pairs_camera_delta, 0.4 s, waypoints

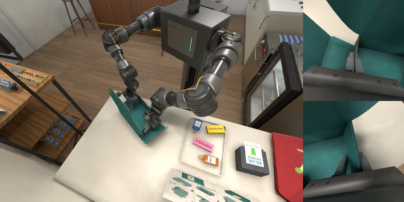R -158 40 1013, -16 73 67, -62 -60 51, 35. L -38 182 879, -43 79 43, -61 -61 51, 2. Base. Camera 852, -8 -59 -80

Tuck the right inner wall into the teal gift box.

R: position x=-8 y=-4 z=+6 grip=-12 | L: position x=+2 y=+9 z=+13 rotation rx=-0.4 ry=-0.4 rz=+0.4 grip=-2 | base forward=+0 left=+0 turn_left=+0.0
